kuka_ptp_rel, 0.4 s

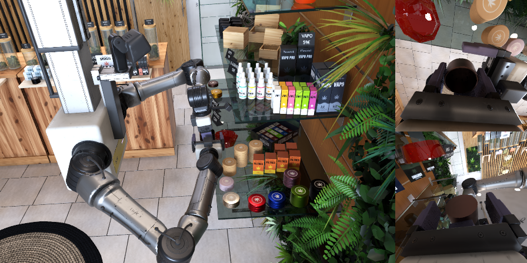R joints 65 40 -74 119 135 -17 120, 433 27 114, -1 100 0, -100 -1 0, 94. L joints 99 23 -82 114 94 -98 91, 433 32 129, 14 0 -99, 1 -100 0, 58. Torso joints 320. Camera 430 -1047 869, -3 83 -56, 100 -1 -6

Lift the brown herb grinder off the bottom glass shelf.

R: GRIP(48.7)
L: GRIP(47.1)
